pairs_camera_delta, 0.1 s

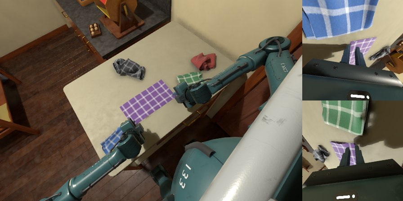R 127 -24 717, -26 0 97, 55 82 14, 16. L -79 117 671, -4 -17 98, -54 -82 -16, 16. Base. Camera 1505, -9 -43 -90

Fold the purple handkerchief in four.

R: position x=+6 y=+5 z=-6 rotation rx=-4.2 ry=+2.9 rz=-1.0 | L: position x=+4 y=+6 z=-5 rotation rx=-5.2 ry=+1.3 rz=-1.2 | base forward=+0 left=+0 turn_left=+0.0
